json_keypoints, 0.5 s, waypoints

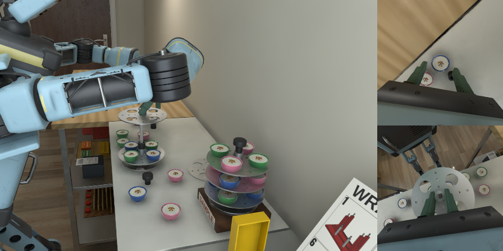R 421 -13 194, -53 20 -82, 33 94 2, 23. L 578 329 62, 0 -1 -100, 43 -90 1, 63. Camera 139 -879 507, 43 82 -37, 89 -45 5
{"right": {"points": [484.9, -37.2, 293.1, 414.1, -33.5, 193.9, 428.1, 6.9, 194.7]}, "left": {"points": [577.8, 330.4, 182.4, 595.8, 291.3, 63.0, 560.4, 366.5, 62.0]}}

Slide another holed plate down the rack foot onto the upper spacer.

{"right": {"points": [479.8, -37.9, 262.2, 411.4, -26.2, 163.7, 417.8, -5.9, 164.0]}, "left": {"points": [578.9, 330.0, 146.9, 596.8, 290.9, 27.4, 561.4, 366.2, 26.4]}}
